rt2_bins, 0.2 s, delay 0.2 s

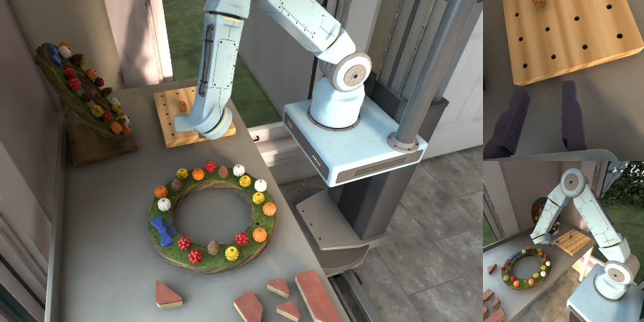R 482 -28 108, -4 -76 -65, -99 11 -7, 37. Base. Camera 644 758 724, -25 -68 -69, -94 34 0

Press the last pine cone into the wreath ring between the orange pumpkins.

0 132 89 122 139 131 102 125 128 128 128
